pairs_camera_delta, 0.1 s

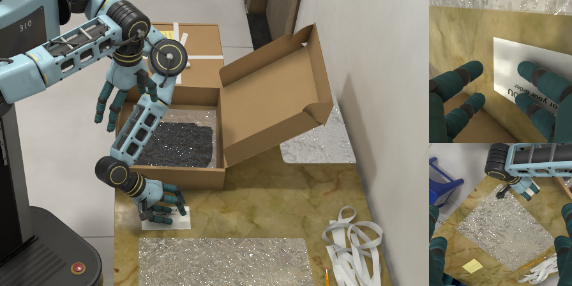R -189 -78 1507, -9 70 71, 64 -50 58, 112, tips 19 -66 131, 19 66 131, -19 66 131, -19 -66 131. L -105 175 1824, 65 48 59, -76 51 42, 32, tips 19 24 131, 19 -24 131, -19 -24 131, -19 24 131. Camera 1453, 9 -70 -71

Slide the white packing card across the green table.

R: position x=+0 y=+0 z=+0 | L: position x=-7 y=+2 z=+1 rotation rx=+0.1 ry=+0.0 rz=+0.0 grip=+3 thumb thumb_x=+0 thumb_y=+2 thumb_z=+1 index index_x=+0 index_y=+0 index_z=+0 middle middle_x=+0 middle_y=+0 middle_z=+0 ring ring_x=+0 ring_y=+2 ring_z=+0
